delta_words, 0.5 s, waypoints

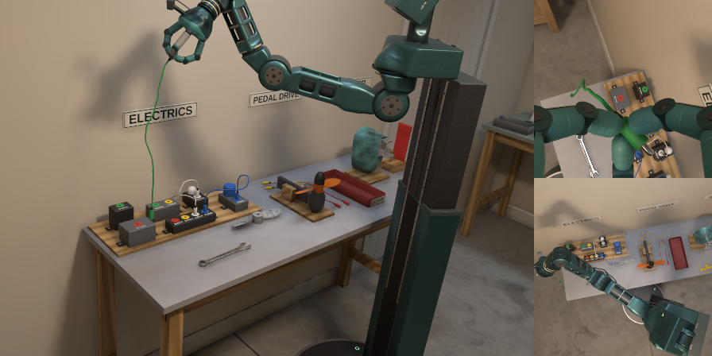R -234 334 1501, -57 82 -5, 6 10 99, 9, tips 0 -10 136, 12 7 137, -12 7 137. Base. Camera 1773, 4 41 91, 100 -9 0

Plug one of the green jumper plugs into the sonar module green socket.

R right 2 up 1 away 2 tipaway 0 close 9t500503498i487497492m514497490 B500500500
